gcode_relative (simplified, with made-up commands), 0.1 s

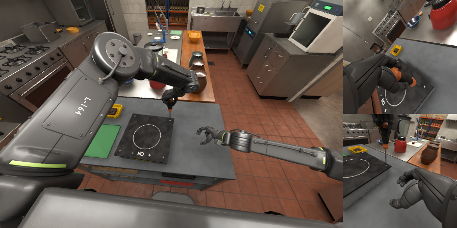R 417 -118 172, -10 51 -85, 98 21 1, 44, tips 13 11 105, 20 68 105, 6 68 105, -8 34 55, -18 33 50. L 571 58 261, 0 0 -100, -30 -95 0, 25, tips 13 -19 104, 21 -57 105, 5 -58 106, -9 -36 47, -18 -35 43. Base. Head 6 51. Camera 130 6 722, 62 6 -78, 10 -99 0

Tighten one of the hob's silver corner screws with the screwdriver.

T2 G91 G1 X0.0 Y0.0 Z0.0 A0.0 B0.0 C0.0 S10.9
